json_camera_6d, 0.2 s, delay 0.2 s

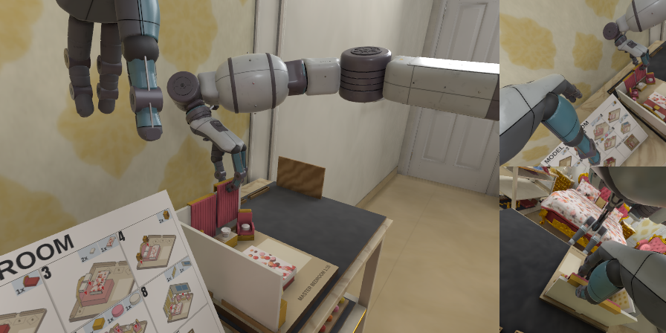R -57 41 798, 0 96 28, 79 18 -59, 12, tips 21 42 154, 33 74 155, 9 75 154. L -136 -60 325, -5 94 34, 65 29 -70, 119, tips 22 14 152, 30 -130 154, 6 -130 154. Base. Camera 1287, 5 -94 -34
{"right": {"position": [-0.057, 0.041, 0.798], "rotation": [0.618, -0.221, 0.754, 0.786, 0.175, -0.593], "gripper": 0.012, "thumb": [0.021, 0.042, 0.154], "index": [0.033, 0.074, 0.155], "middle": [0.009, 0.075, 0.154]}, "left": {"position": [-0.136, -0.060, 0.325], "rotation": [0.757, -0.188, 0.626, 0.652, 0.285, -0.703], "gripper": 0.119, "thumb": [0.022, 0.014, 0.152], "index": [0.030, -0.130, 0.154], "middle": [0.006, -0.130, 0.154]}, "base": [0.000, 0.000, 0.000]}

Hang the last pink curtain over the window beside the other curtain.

{"right": {"position": [-0.059, 0.042, 0.800], "rotation": [0.618, -0.224, 0.753, 0.786, 0.183, -0.591], "gripper": 0.000, "thumb": [0.024, 0.060, 0.148], "index": [0.032, 0.065, 0.152], "middle": [0.009, 0.068, 0.151]}, "left": {"position": [-0.136, -0.060, 0.325], "rotation": [0.757, -0.188, 0.626, 0.652, 0.285, -0.703], "gripper": 0.119, "thumb": [0.022, 0.014, 0.152], "index": [0.030, -0.130, 0.154], "middle": [0.006, -0.130, 0.154]}, "base": [0.000, 0.000, 0.000]}
